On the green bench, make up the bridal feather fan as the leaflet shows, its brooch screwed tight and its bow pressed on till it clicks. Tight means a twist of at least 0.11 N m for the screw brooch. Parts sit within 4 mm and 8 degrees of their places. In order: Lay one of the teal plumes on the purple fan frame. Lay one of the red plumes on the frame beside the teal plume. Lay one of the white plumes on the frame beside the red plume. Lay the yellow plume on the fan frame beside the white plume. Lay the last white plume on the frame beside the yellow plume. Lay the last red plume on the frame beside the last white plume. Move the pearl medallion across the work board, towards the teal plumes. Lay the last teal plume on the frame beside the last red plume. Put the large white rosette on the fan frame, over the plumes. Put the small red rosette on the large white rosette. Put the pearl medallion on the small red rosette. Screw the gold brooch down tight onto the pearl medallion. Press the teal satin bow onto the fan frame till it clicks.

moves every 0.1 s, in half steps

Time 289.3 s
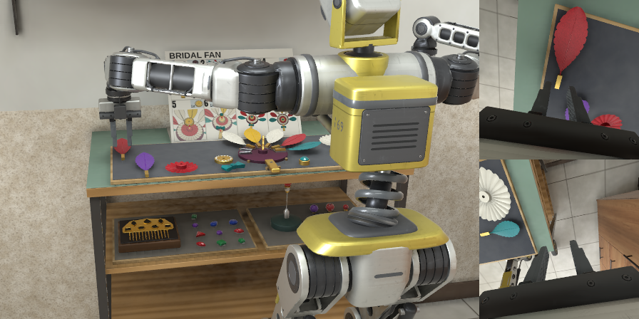C519 R630599659500600500598500521038e678554606 L419624638501600500598499520028e439559569

hold
hold
hold
L500514502
L500528502
L500536502
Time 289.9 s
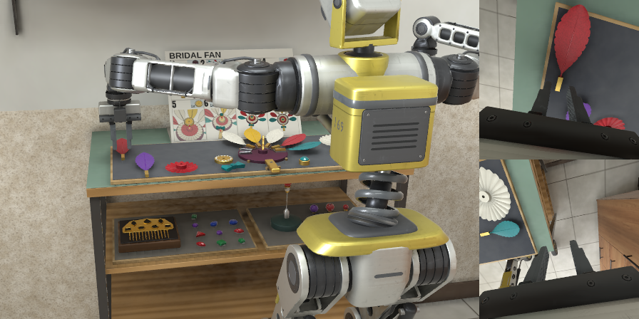C519 R630599659500600500598500521038e678554606 L419628638500600500598500521028e440560570

L500536502
L500524502
L500510500500500502472
hold
L500500500500500500500
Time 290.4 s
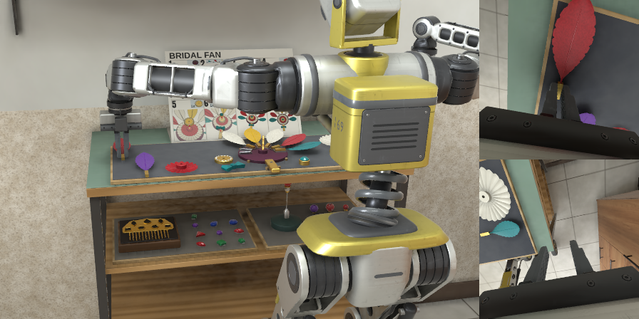C519 R630599659500600500598500521038e678554606 L419633638499600500598501520008e440562571

hold
L500496500e500492500
L500480500e496486498
L508462502500498500500e498482494
L540450506500486500500e497474488
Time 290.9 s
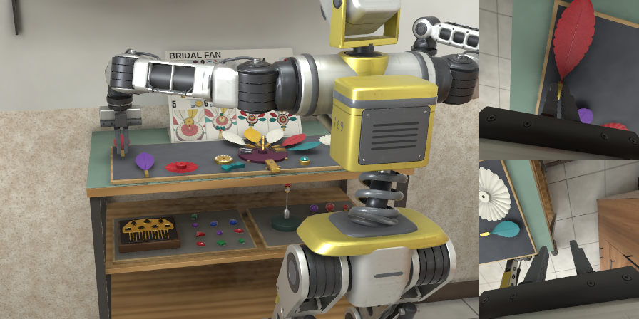C519 R630599659500600500598500521038e678554606 L420629638500600500598500521007e440560570

L577448513500472500500
L607468516500460500500
L625488520500454498500
L633498520500450498500
L633500522500450498500
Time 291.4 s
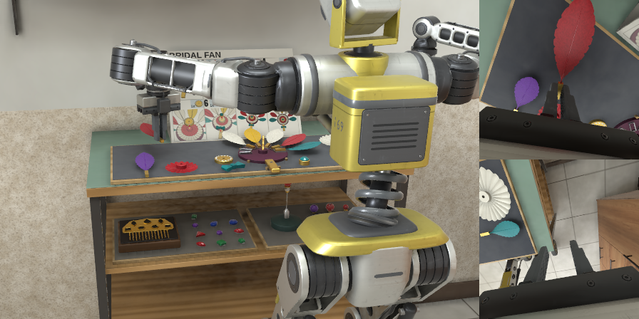C519 R630599659500600500598500521038e678554606 L449621643499600500584500555007e441555572

L633502522500450498500
L633504520498450498500e533488554
L633508520500452500500
L631510520500456500500
L623514519500460498500
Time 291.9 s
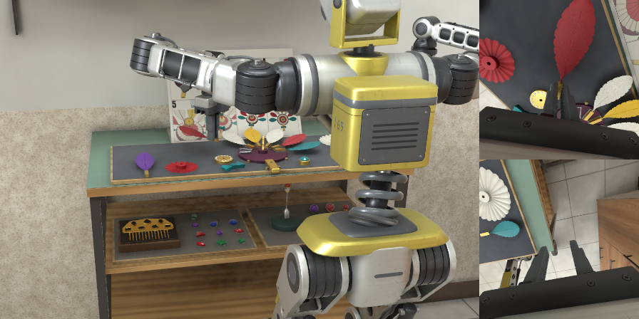C519 R630599659500600500598500521038e678554606 L485623648499600500552500586007e451553587

L609514519500464498500
L581512513500474500500
L554508507500484500500
L526504504500492498500
hold
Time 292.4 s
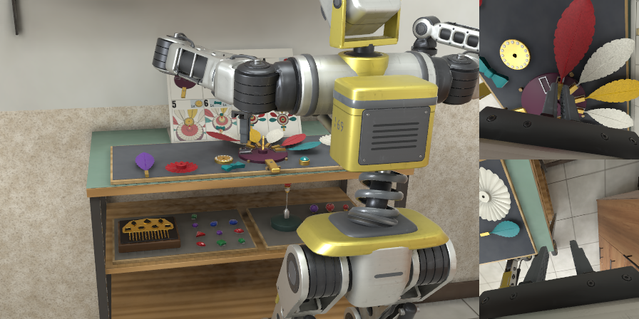C519 R630599659500600500598500521038e678554606 L505626651499600500532500595007e461554597

hold
hold
L500510502
L498520502
L498524500
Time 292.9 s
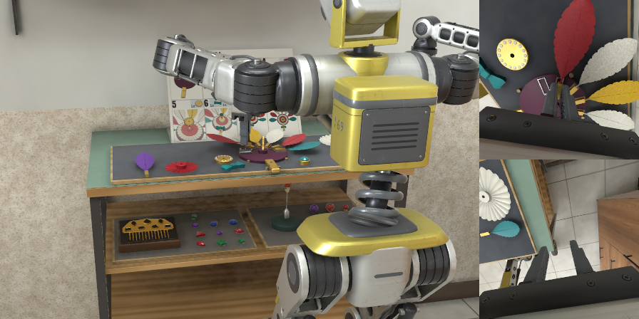C519 R630599659500600500598500521038e678554606 L505628652500600500532500595007e461556597

L500520500
L500512500
L500506500500500500510
L498504500500500500508
hold
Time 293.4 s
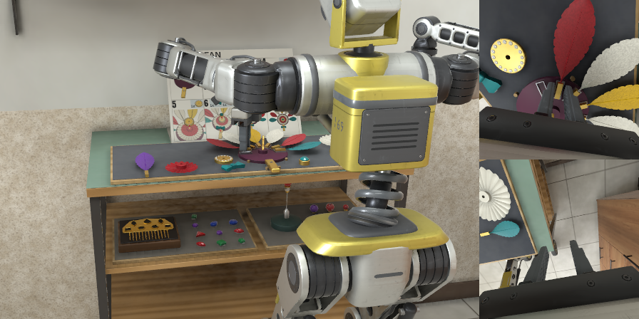C519 R630599659500600500598500521038e678554606 L505631652500600500532500595015e461557598

hold
L500496500
L500484500
L496470494500504500500
L478466471500524500500
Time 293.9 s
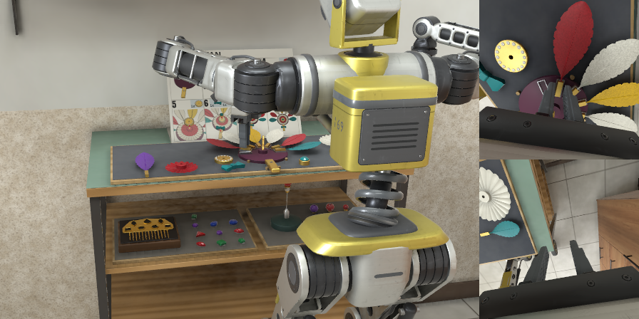C519 R630599659500600500598500521038e678554606 L504628651500600500533500594015e460556597

L457468447500544500540e451478451
L446484435500554500540e444484438
L446500433500554500540e446498435
L457506447500544500516e461500448
L472504466500528500500e476500464
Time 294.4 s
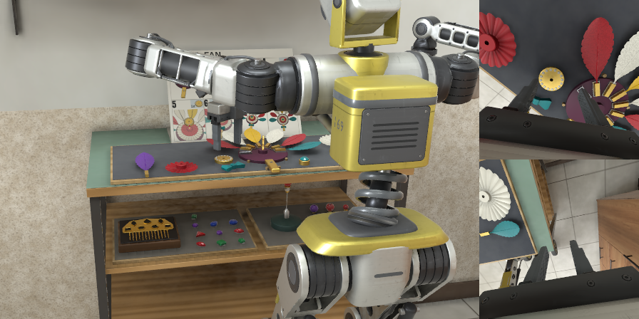C519 R630599659500600500598500521038e678554606 L492624636500600500571500570070e446553582

L487502485500514500500
L496502496
hold
hold
L498514500
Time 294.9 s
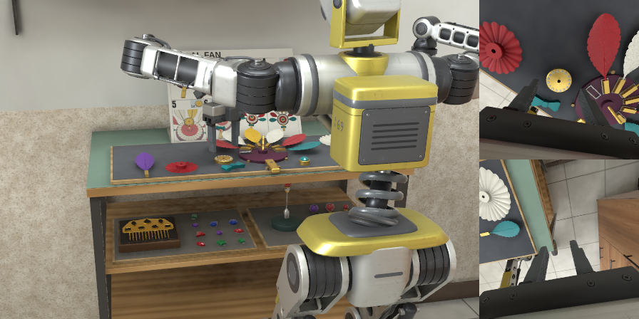C519 R630599659500600500598500521038e678554606 L490625634500600501575499566070e445553579

L498530500498500502500
L500540502
L500540502
L500526500
L500510500500500500477
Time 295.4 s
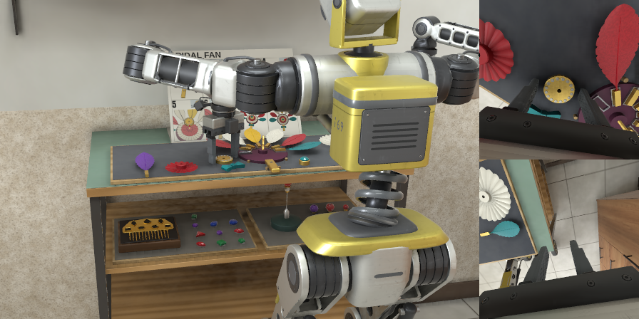C519 R630599659500600500598500521038e678554606 L490633634499600499575501566070e446557581

L500502500
hold
hold
L500498500
L500484500
L504466500502502498500
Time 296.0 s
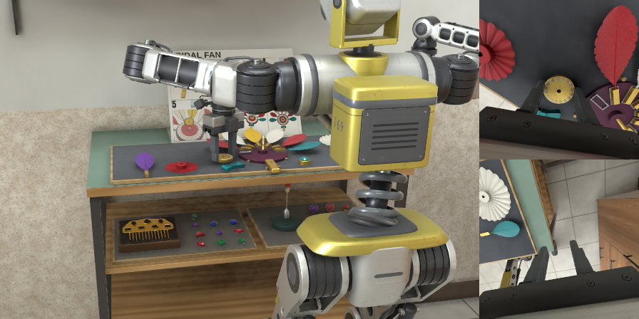C519 R630599659500600500598500521038e678554606 L490631634499600500575501566048e446556581

L524454495500518500500
L549454491500536500500
L571472488500552500500
L585490487500562500500
L589500487498566500500e543490551
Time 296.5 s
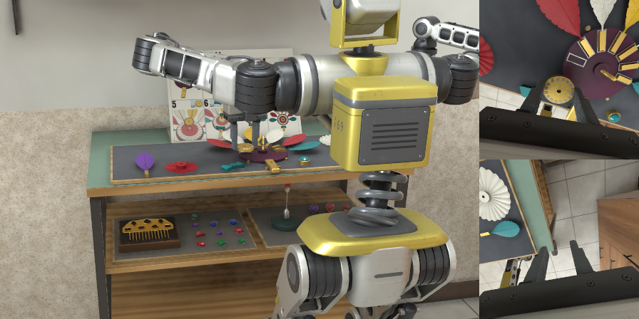C519 R630599659500600500598500521038e678554606 L507624631500600500596500527048e450553587

L589500487500566500500
L589500493500566500500
L586502499500568500500
L586500509500566498500
L583500515500566498500
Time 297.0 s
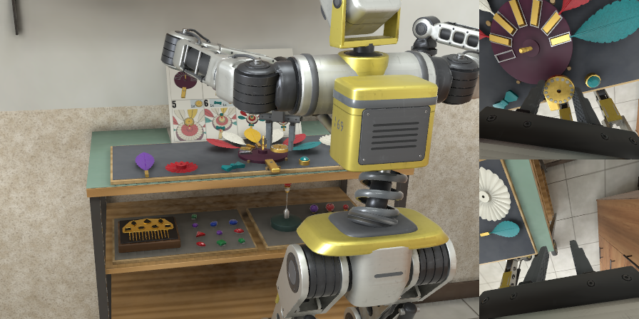C519 R630599659500600500598500521038e678554606 L531624631500600500593500464048e465552601

L583500517500566500500
L583500519500566500500
L583500519500566500500
L583502519500566498500
L581508519500562498500
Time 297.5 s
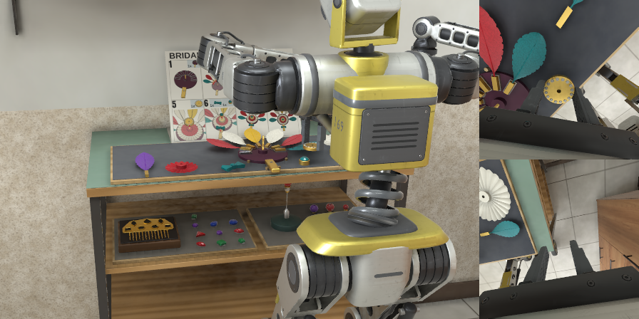C519 R630599659500600500598500521038e678554606 L554624636500600499554500416048e486555611

L575516519500552500500
L557520513500536500500
L538520508502522498500
L518512505
L504504502500502500500
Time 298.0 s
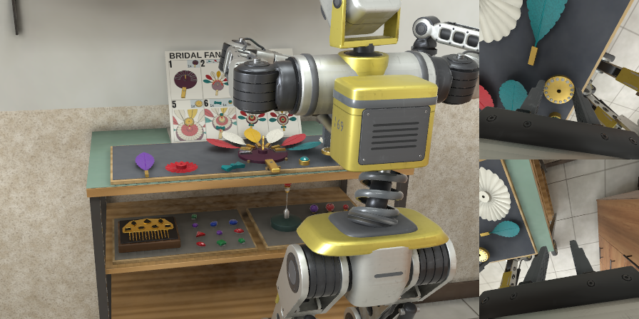C519 R630599659500600500598500521038e678554606 L565628639500600500532500405048e499559614

L500500500500500500500
hold
hold
L500506500
L500514500
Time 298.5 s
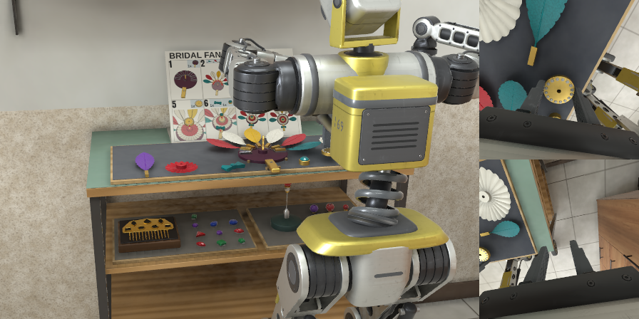C519 R630599659500600500598500521038e678554606 L565629639500600500532500405048e499559614

L500522500
L500522500
L500516500
L500508500500500500516
hold
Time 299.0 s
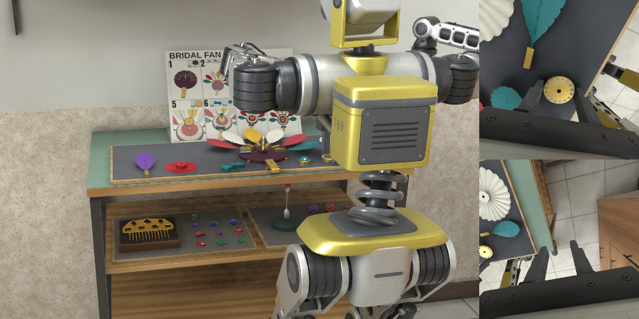C519 R630599659500600500598500521038e678554606 L565634639500600500532500405064e500562614

hold
hold
L500498500
L500486500
L502472502
L507460518500504500500
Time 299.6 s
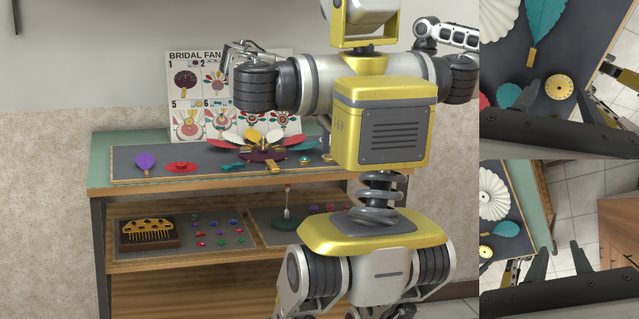C519 R630599659500600500598500521038e678554606 L566629639500600500532500405064e500560614

L514454537500508500500
L521470553500512500500
L524492562500516500464
L521502553500512500500
L514504535500508500500
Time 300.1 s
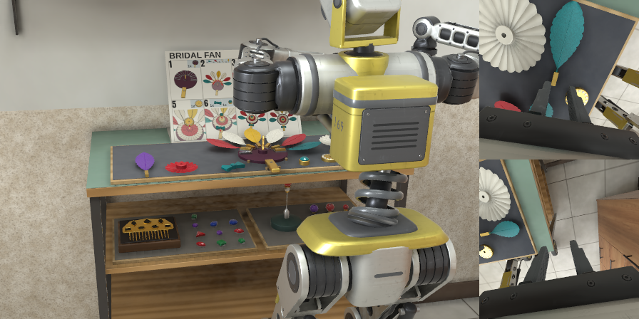C519 R630599659500600500598500521038e678554606 L571624653500600499521499402028e510559615

L507502516
hold
hold
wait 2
L498514504
L498528504
